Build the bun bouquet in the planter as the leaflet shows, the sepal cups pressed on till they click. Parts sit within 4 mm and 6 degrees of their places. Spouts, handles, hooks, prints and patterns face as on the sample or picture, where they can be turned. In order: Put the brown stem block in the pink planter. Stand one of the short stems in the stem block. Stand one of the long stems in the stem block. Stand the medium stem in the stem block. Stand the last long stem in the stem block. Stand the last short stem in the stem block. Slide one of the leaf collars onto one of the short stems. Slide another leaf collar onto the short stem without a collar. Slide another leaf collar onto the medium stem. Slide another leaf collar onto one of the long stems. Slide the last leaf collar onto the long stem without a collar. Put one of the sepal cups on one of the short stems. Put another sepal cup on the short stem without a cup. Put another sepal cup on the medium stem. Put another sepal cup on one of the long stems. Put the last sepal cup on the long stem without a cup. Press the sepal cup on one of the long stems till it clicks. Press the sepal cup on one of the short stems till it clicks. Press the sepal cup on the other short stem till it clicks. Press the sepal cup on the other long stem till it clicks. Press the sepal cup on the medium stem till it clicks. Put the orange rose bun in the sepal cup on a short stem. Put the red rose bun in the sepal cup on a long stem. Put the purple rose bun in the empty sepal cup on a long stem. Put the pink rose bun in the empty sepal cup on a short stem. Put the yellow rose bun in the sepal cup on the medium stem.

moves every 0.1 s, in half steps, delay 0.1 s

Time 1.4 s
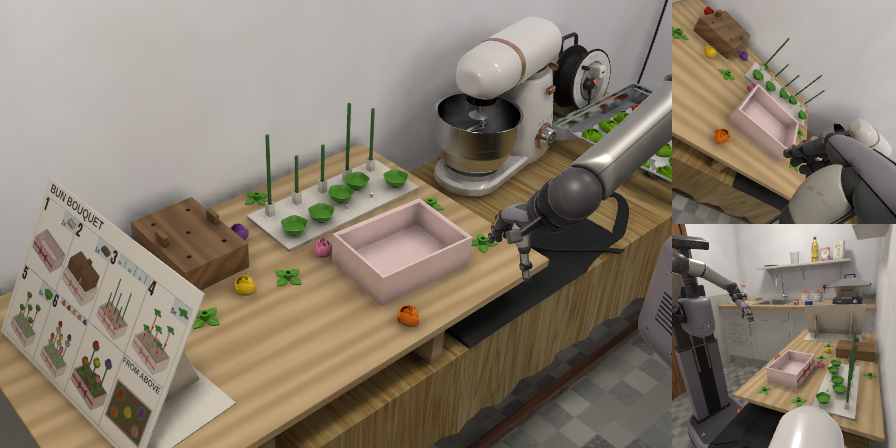C537 R573701501500600500464500593081t513490603i518589604m503590605r489590602e643626511

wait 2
Ri501500500r500491501
Rm501500500r500464495
Ri502500500m502500500r502447473
Rr502457456
Rr502481464
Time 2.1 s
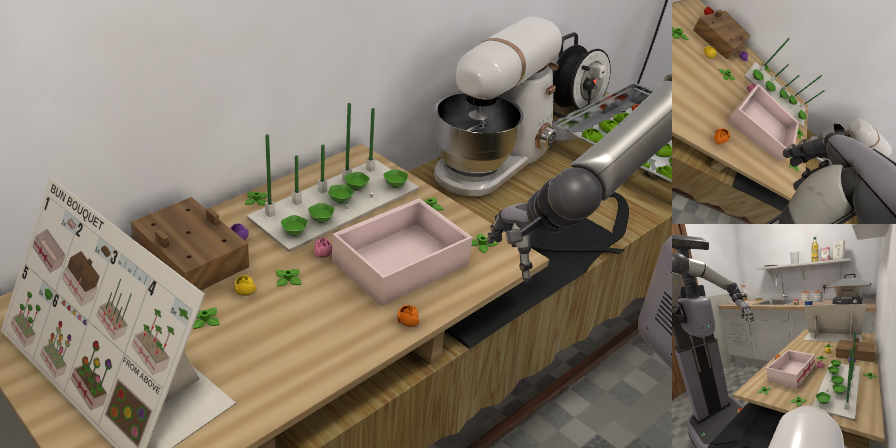C537 R573701501500600500464500593081t513490603i519589604m505590605r490543587e643626511

Rr501496481
hold
Rr500500495
B500500503
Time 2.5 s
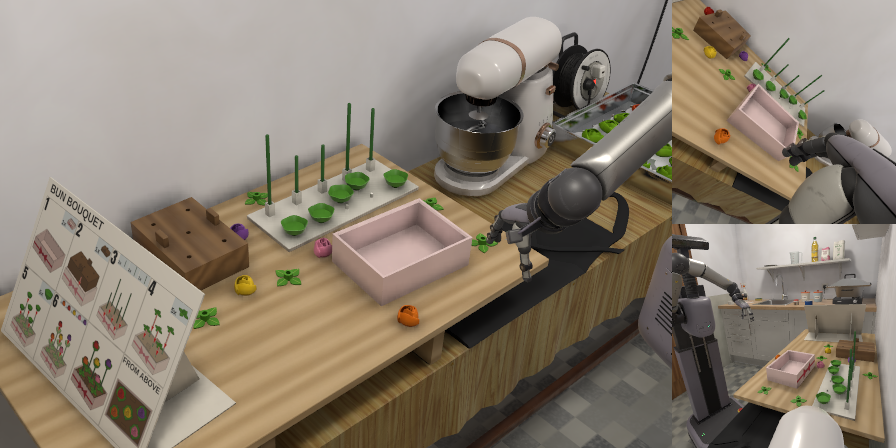C537 R573701501500600500464500593081t513489603i520589604m505590605r492533559e643626511

B501501510
B501503520
B502505531
B502506540
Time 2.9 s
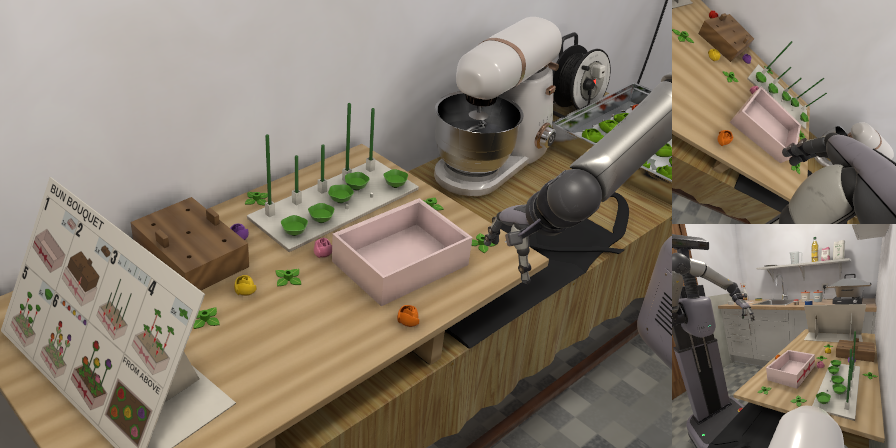C537 R570701498500600500460500592081t513489603i520589604m505590605r491534555e639626511

B503507549
B503508557
B503509565
B503510571
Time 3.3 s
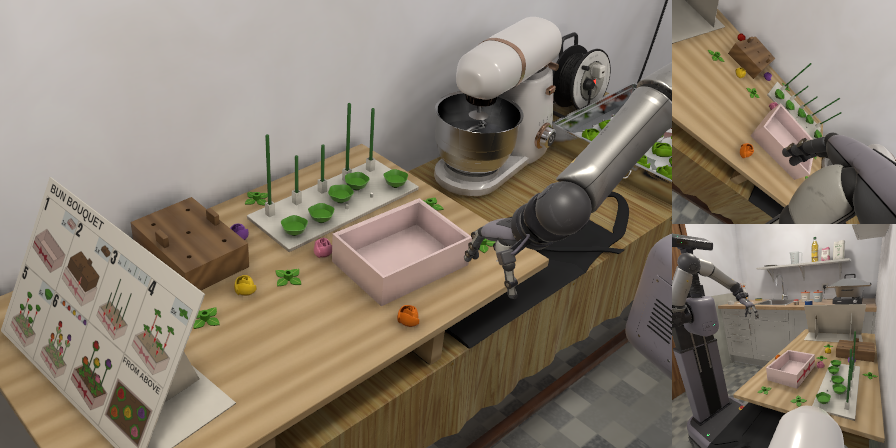C537 R561701487500600500447500585081t513489603i520589604m505590605r491534555e626626509

B504510576
B504511579
B504511581
B504512582
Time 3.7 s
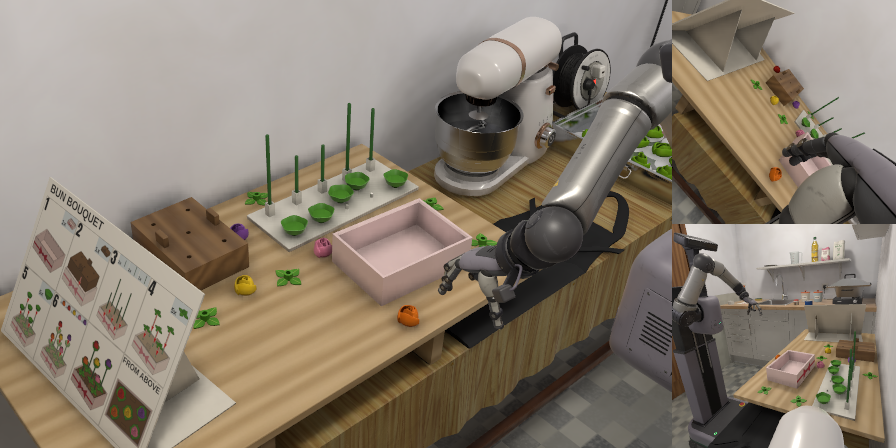C537 R552701468500600500429500570081t513489603i520589604m505590605r491534555e610626504

B504512582
B504512580
B504511577
B504510573
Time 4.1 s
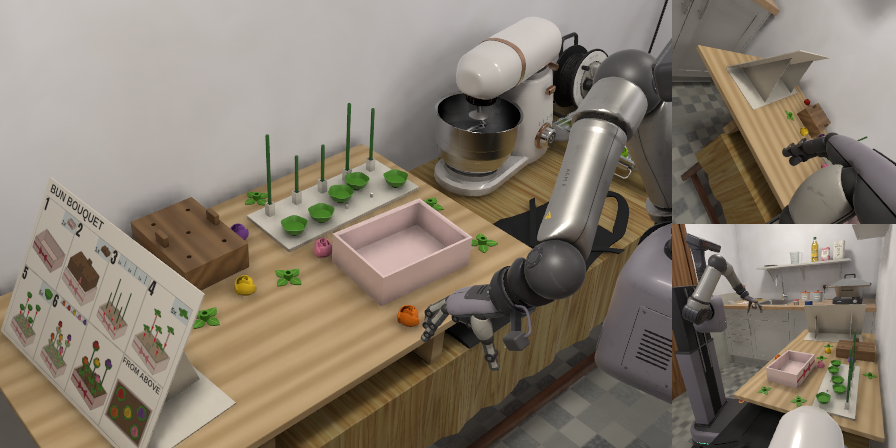C537 R547701445500600500414500552081t513489603i520589604m505590605r491534555e595626494

B503509568
B503508561
B503507553
B503506544
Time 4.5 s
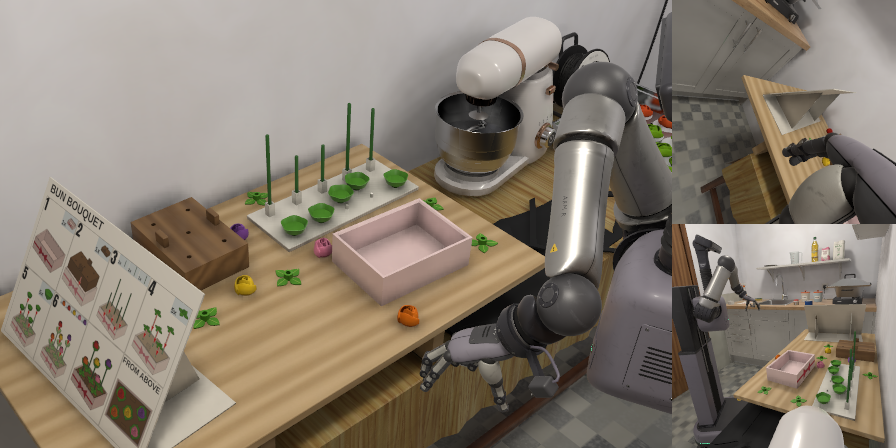C537 R547701427500600500406500534081t513489603i520589604m505590605r491534555e585626485

B502505535
B501504526
B500502516
B501500507
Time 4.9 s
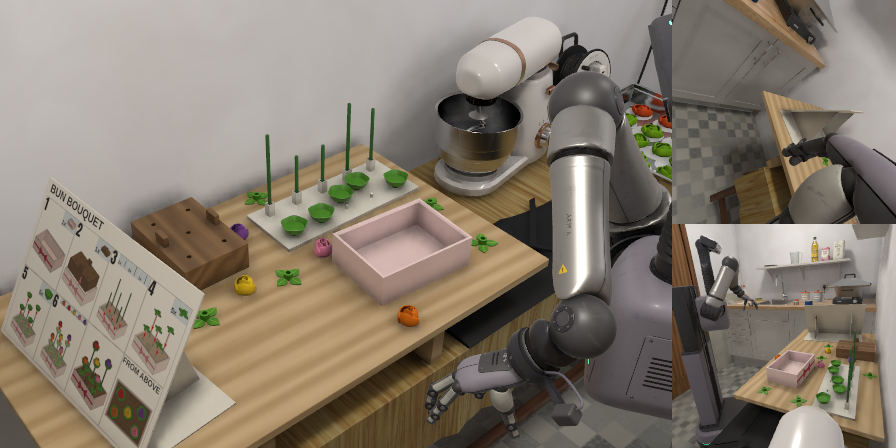C537 R548701417500600500403500525081t513489603i520589604m505590605r491534555e581626480

B502499507
B505497515
B507494526
B511492536
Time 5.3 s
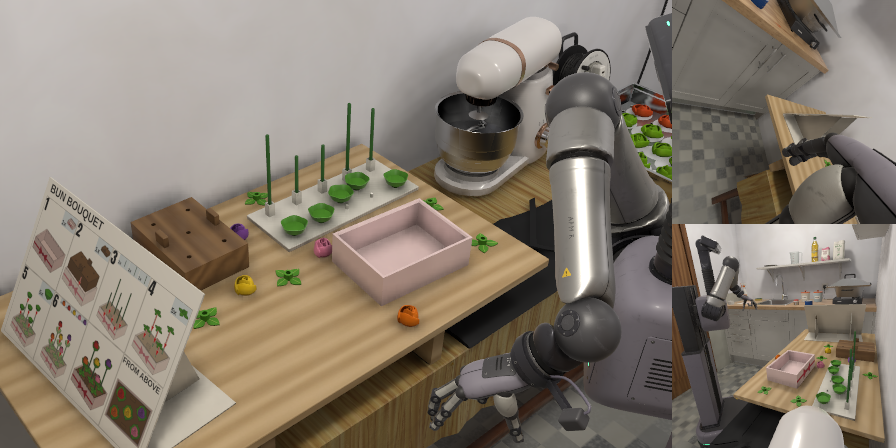C537 R549701416500600500402500521081t513489603i520589604m505590605r491534555e579626480

B513490546
B516489554
B518488562
B520486568
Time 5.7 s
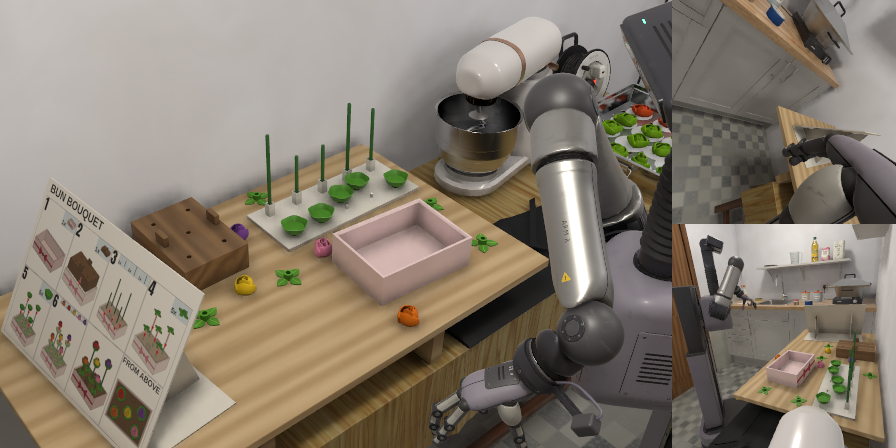C537 R549701411500600500400500508081t513489603i520589604m505590605r491534555e569626478

B521485574
B523484578
B524484581
B524484582
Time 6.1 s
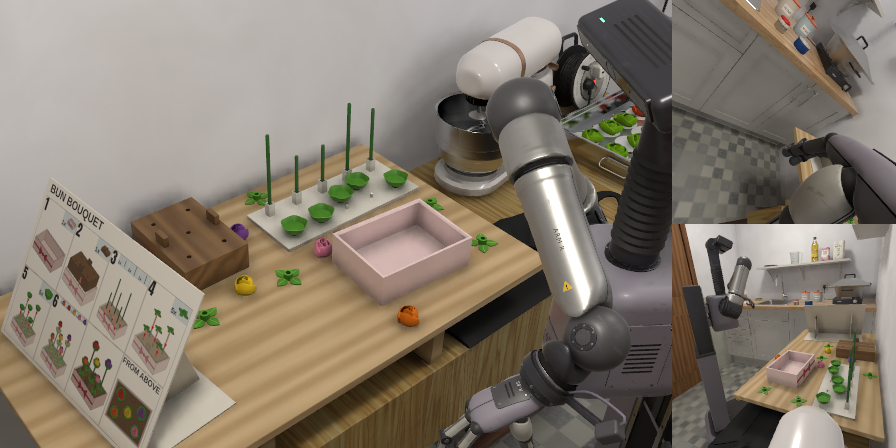C537 R552701404500600500401500485081t513489603i520589604m505590605r491534555e556626473

B524484582
B524484581
B524484579
B522485575
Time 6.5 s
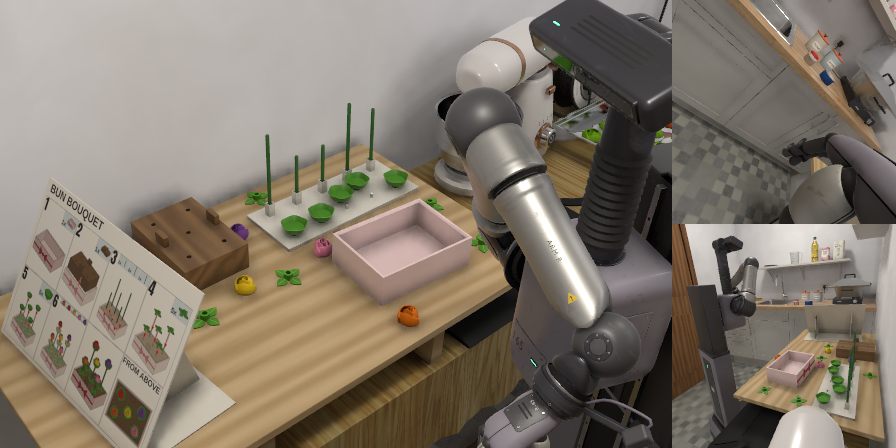C537 R556701396500600500407500462081t513489603i520589604m505590605r491534555e544626465

B520486569
B518488563
B517489556
B514490548
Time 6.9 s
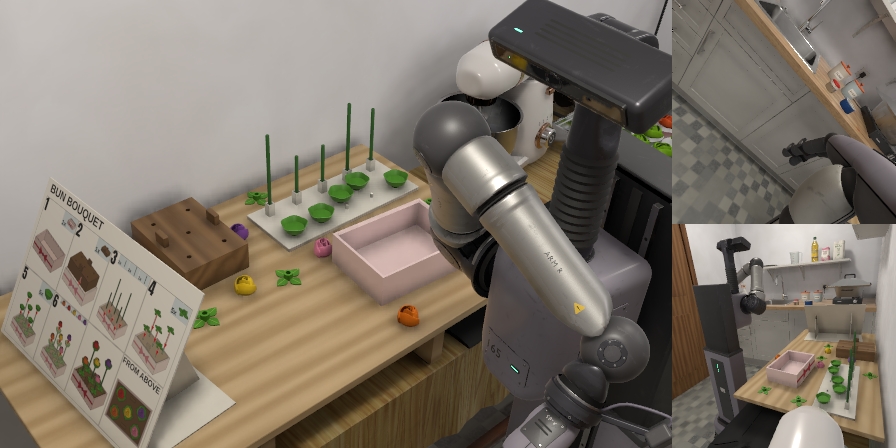C537 R561701391500600500417500444081t513489603i520589604m505590605r491534555e535626456

B511492539
B508494530
B506496520
hold
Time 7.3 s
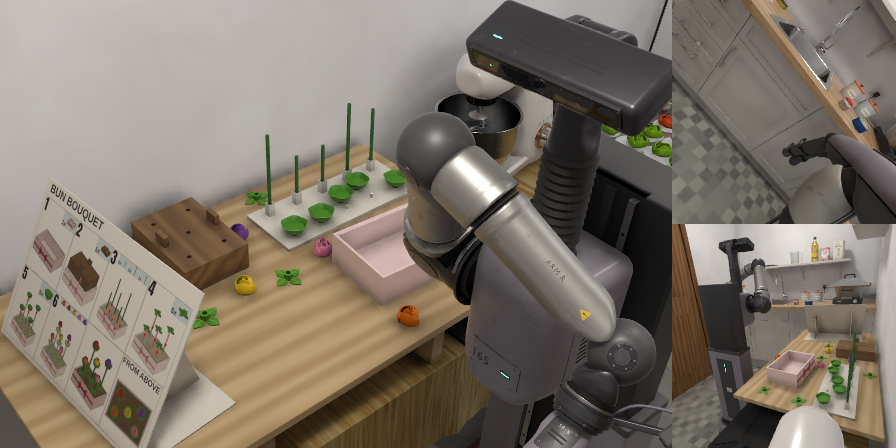C537 R564701388500600500423500436081t513489603i520589604m505590605r491534555e532626451

hold
hold
hold
hold
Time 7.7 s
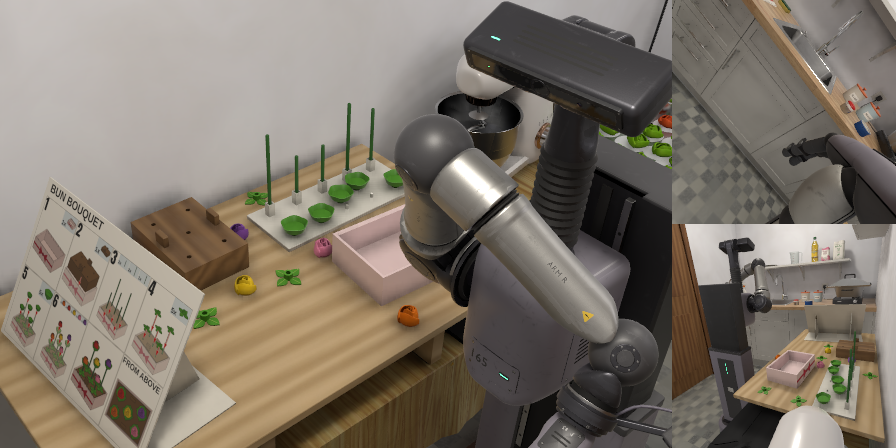C537 R564701388500600500424500435081t513489603i520589604m505590605r491534555e532626451

hold
R486500507500506500500t500506501i500491501m500493500
R467500518500514500500t500512501i500485501m500488500
R436498537500526500500t500512501i500487500m500488500
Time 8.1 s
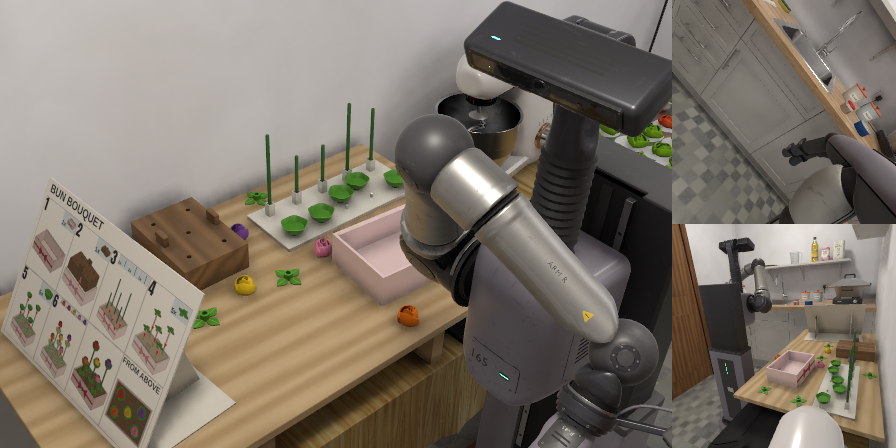C537 R563701388500600500423500436079t513493604i520583605m505586605r491534555e531625452

R409498552500536500500t500512500i500489500m500488500e458486546
R389498565500544500500t500512500i500489500m500488500e449486556
R381500570500550500500t500511500i500495500m500489500e445488561
R376498572500552500500t500505500i500495500m500495500e447490568
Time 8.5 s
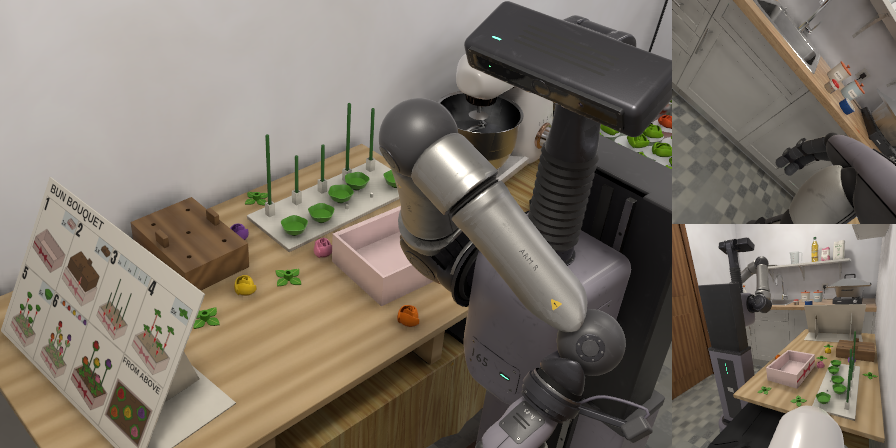C537 R549701396500600500412500452048t513508605i520567605m505570605r491534555e524623460

R376498572500552500500t500504500m500496500e449494570
R376498572502552500500t500511499i500493500m500495499r500500499e435506567
R376498572502552502500t500502500i500499500m500498500r501500500e425516565
R374500572502552502500i500501500r500500501e429520565
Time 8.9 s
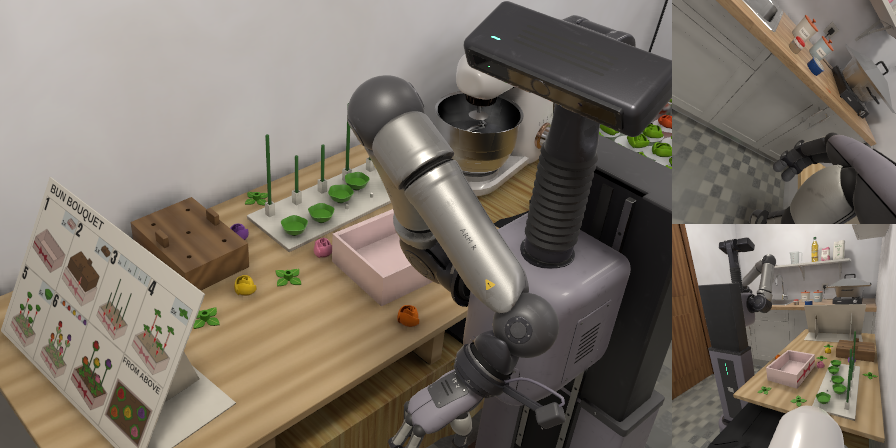C537 R529701408501600499402501479033t513517604i520562605m505563605r491534555e514623471

R374500572502552502500r500500501e439518569
R374500572502552500500m500501500e450518574
R376500572500552500500e456520574
R376500572500550502500e461522572
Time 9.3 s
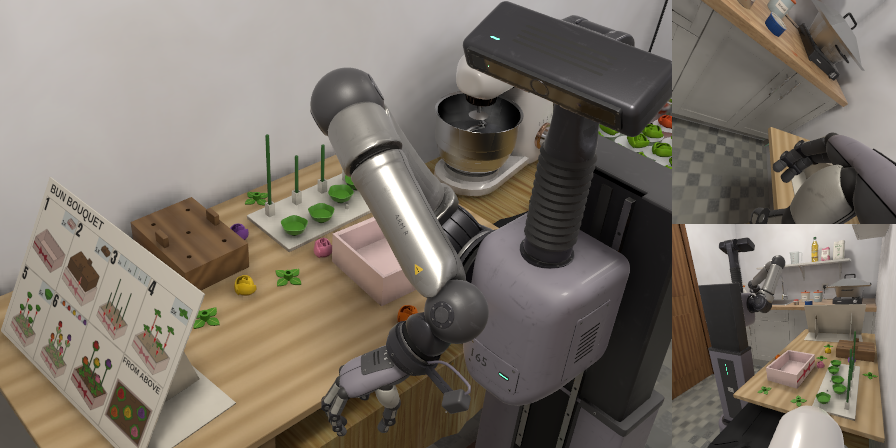C537 R509701420501600500400501508038t513514605i520564605m505564605r492534556e505626483

R376498572500550502500e465524570
R376498572502552502500e469526565
R376498572502552502500e471530561
R376498572502552502500e473530555
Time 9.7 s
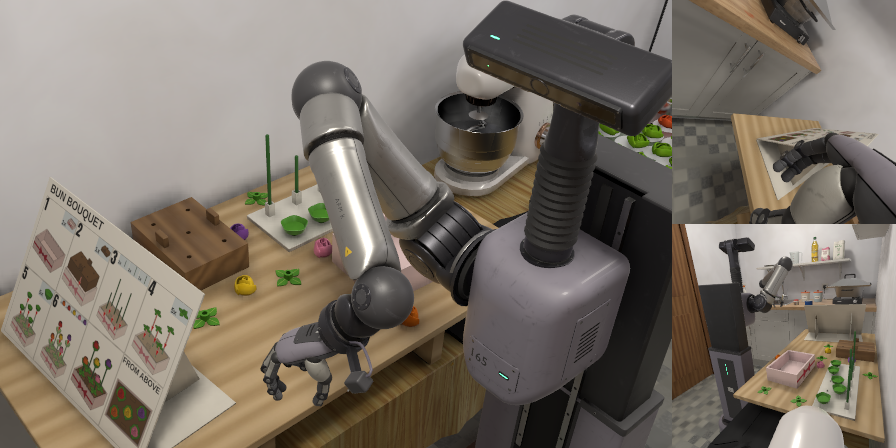C537 R489701431501600500406501535038t513514605i520564605m505565605r492534556e499630494

R374498572500552502500e476530549
R374498572500552502500e478530541
R374498572500552502500e478528533
R376498572502550502500e479528523
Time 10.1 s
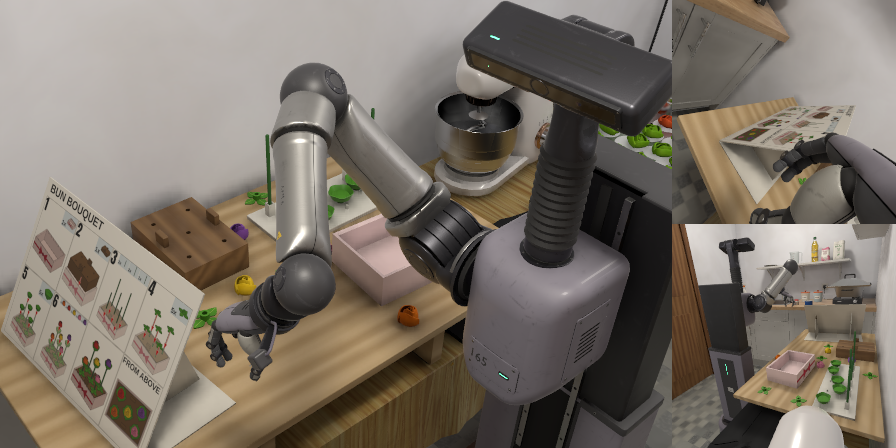C537 R469701443501600499420501560038t513514605i520564605m505565605r492534556e495635501

R377498570502550500500e483520511
R377498570502552502500
R376496572500552502500
R376496572500552502500
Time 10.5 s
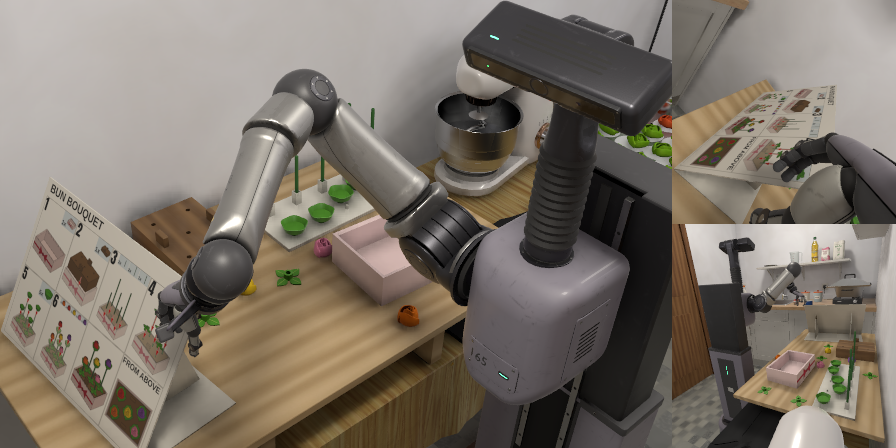C537 R449701454501600500440501580038t513514605i520564605m505565605r492534556e492639502

R376496572500550502500e471528475
R377498570502550502500e466536464
R383498567502548502500e462540456
R403498555502540502500e466538456
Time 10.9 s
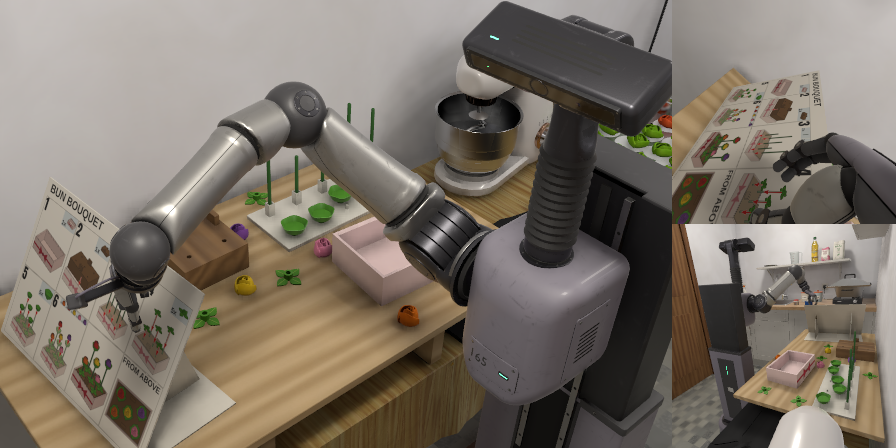C537 R429701466501600500465501594038t513514605i520564605m505565605r492534556e487644497

R430496541500530502500
R461496524
R483496511500508502500
hold
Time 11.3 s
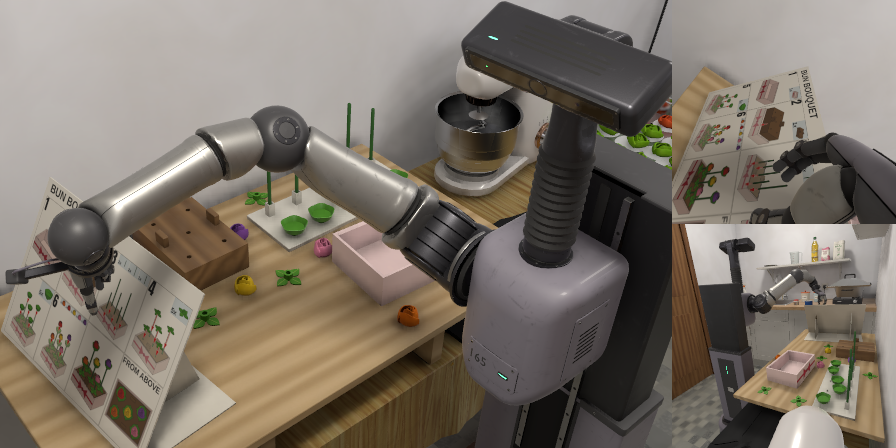C537 R418700473501600500481501598038t513514605i520564605m505565605r492534556e484648493

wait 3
R502498498
R502494498
R502484498e498488500
R502470500e498472500
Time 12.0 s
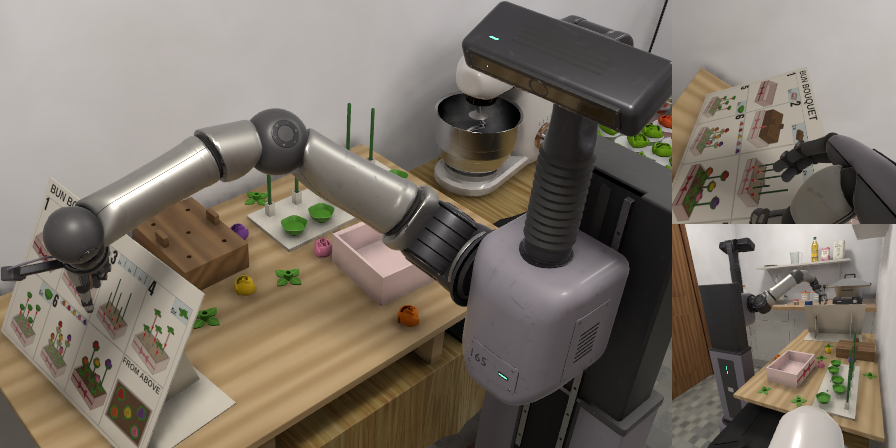C537 R417700473500600500481500598038t513514605i520564605m505565605r492534556e484647493

R502452500e500456500
R502438500e502446498
R502432498e502442498
R502434498e500442498
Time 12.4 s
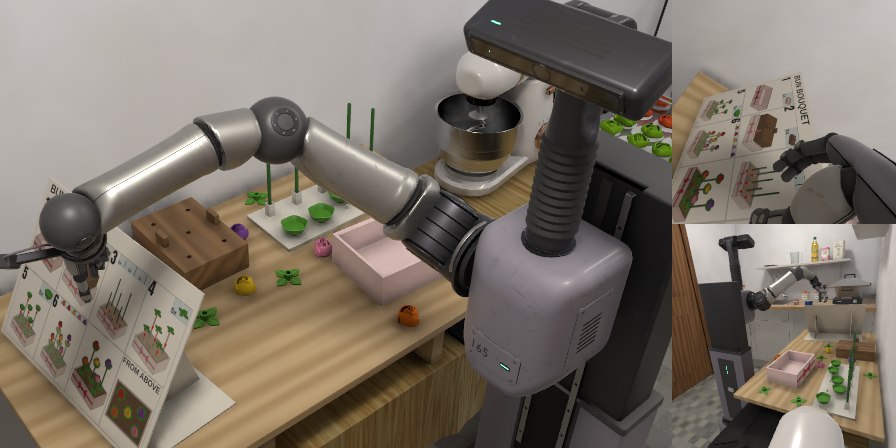C537 R417693473500600500481500598038t513514605i520564605m505565605r492534556e484640492

R504438500e500442500
R502444500e500446500
R504446500e500448500
R502450498e498450500
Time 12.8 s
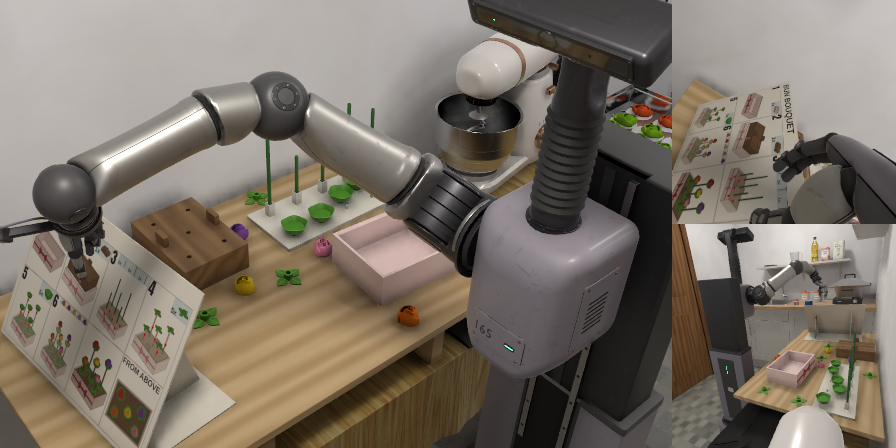C537 R417683473500600500481500598038t513514605i520564605m505565605r492534556e484631492

R502446498e498448500
R502444500e498446500
R502442500e500446500
R504448500e500448502
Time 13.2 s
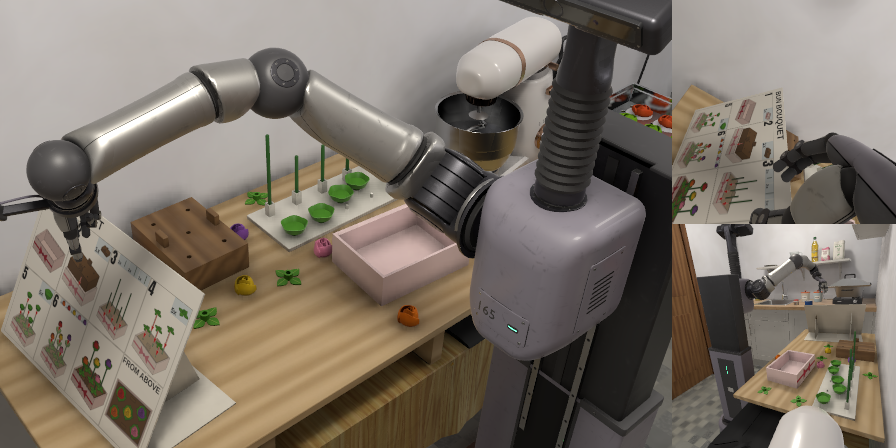C537 R417675473500600500481500598038t513514605i520564605m505565605r492534556e484622492

R504460498e498454502
Re496470502
hold
R502496500
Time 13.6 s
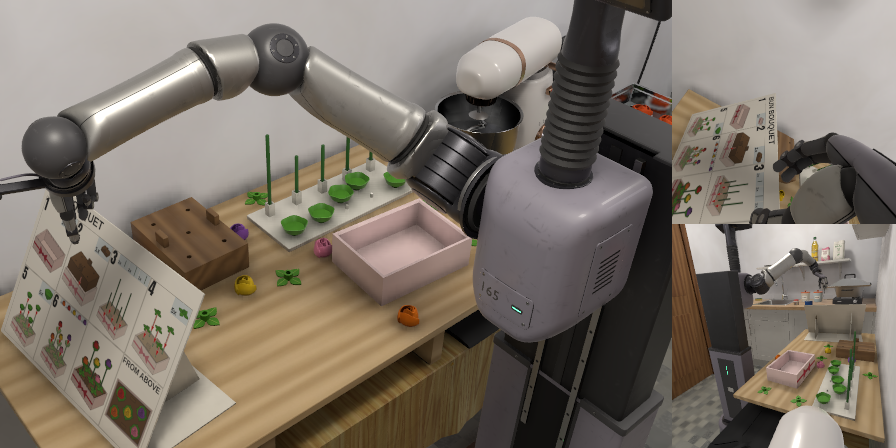C537 R417669473500600500481500598038t513514605i520564605m505565605r492534556e484616493

hold
hold
R506500510502494500500
R509504524502488500500
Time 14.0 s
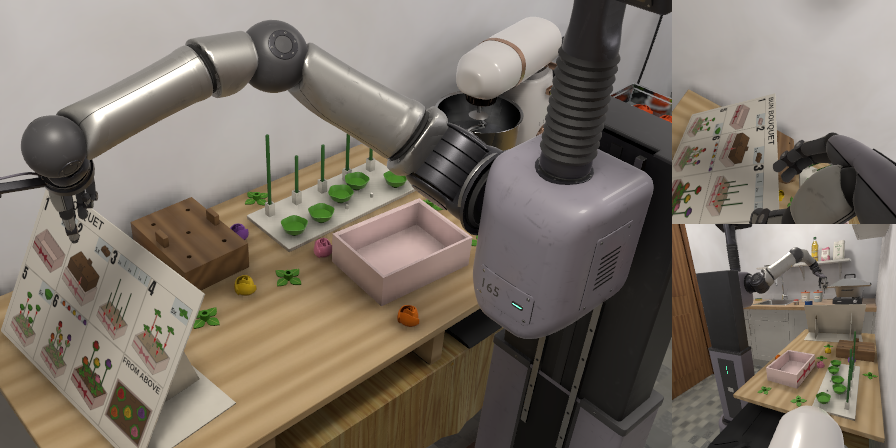C537 R417669473500600500481500598038t513514605i520564605m505565605r492534556e484616493

R514512549504474500500
R519518571504464498500
R524524587504456498500
R528526589504452498500e536516624
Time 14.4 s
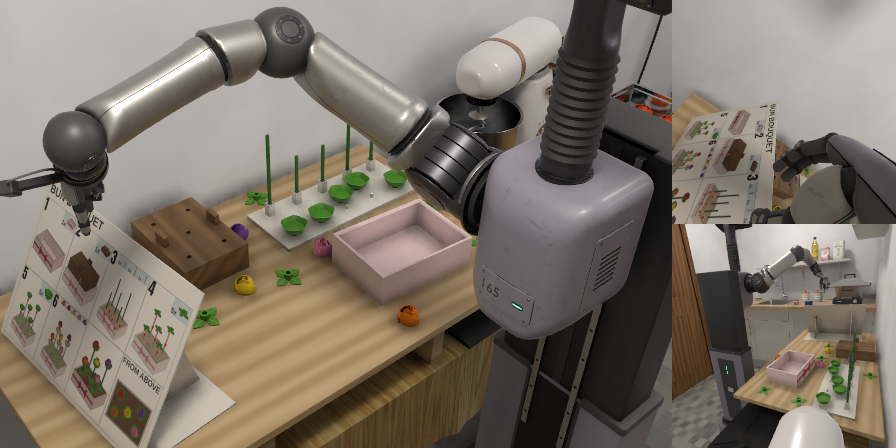C537 R419672483501600502465498594038t513514605i520564605m505565605r492534556e487615505

R524524575504458498500e533524608
R519520557504466498500
R514514543504474498500
R513516529504474498500e507566570
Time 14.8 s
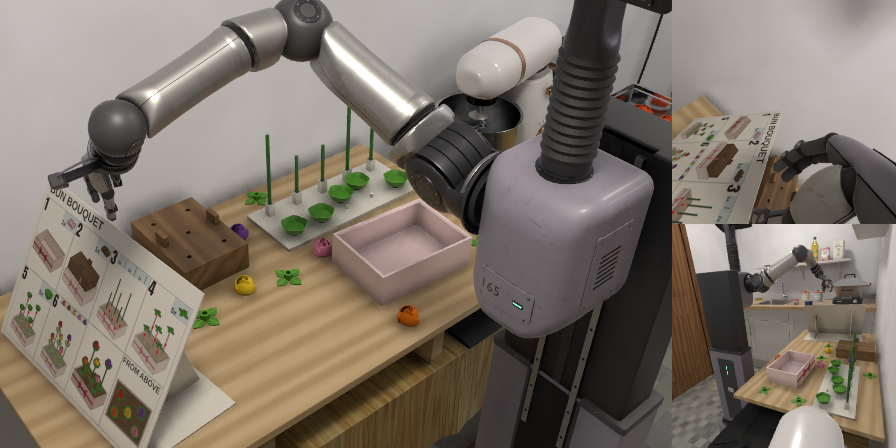C537 R423675494501600504446497584038t513514605i520564605m505565605r492534556e492618521

R512512533504476498500e496638588
R514516549502472500500
R517518569502470500500
R522522585502464500500e534738554
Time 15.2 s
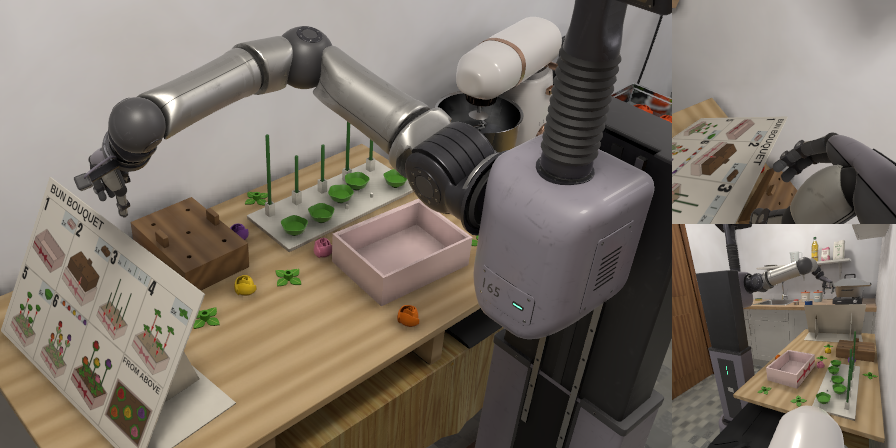C537 R424678500501600506433496574038t513514605i520564605m505565605r492534556e492645535

R528526593504458498500e556698537
R531530602508456498500e574650534
R531530608508454498500e586608536
R529530607508452498500e592574540
